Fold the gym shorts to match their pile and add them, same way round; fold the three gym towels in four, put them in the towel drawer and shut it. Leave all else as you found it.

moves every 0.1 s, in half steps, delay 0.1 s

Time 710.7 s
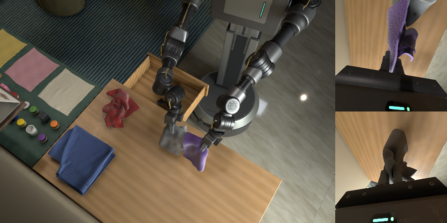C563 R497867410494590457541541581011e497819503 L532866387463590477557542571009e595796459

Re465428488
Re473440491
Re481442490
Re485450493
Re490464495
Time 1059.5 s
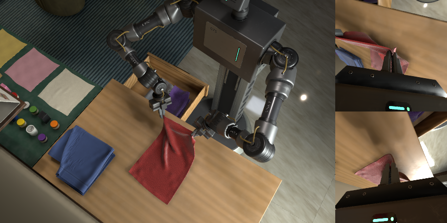C563 R484897447508594466587510548003e433814509 L525897420453588503571540441004e584806365

R516524523503504495500 L516524523506500501500
hold
L501500502
hold
R498500501
hold
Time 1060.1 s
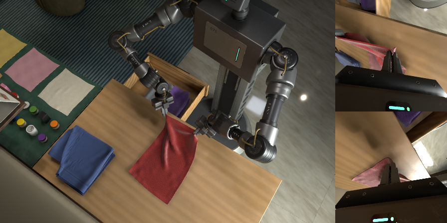C563 R486900450509594467588508546003e434817511 L527900423453588505570541442004e586811365

hold
R501498502 L501498502
hold
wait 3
R507514512503504497500 L510514512503500500500
R515526524505506496500 L516526523504502499500
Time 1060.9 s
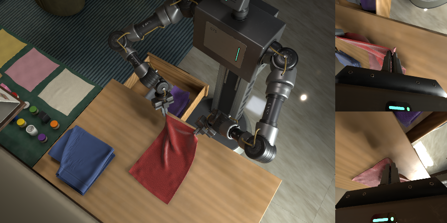C563 R487901451509594468589507546003e434817511 L528901424453588506570542442004e586812365

R516528526 L518526524504502499500
R512520521502502496500 L513518518503500500500
R506510511 L509512511
L503504503
R500500500
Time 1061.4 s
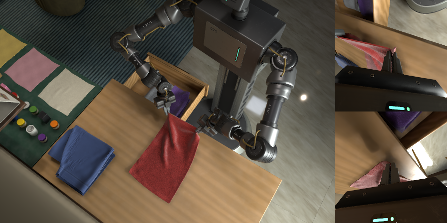C563 R489906455511594469590504544003e435821514 L530905428453588508570542443004e588817367

hold
hold
hold
R503502503500502500500 L504502502
R507508505502502499500 L507508505503500500500
R510512509502504499500 L512514508
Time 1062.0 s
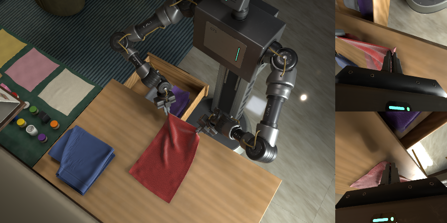C563 R490906455511595469590504544003e435822514 L531906428453588508570542443004e589818367

R513516513504504499500 L516516510502500499500
R517518514504504499500e508512494 L519518513502500499500
R518520516503504497500e507512496 L520520515503500497500
R517520517503506497500 L521520516
R517520517503506497500 L520520517503500497500
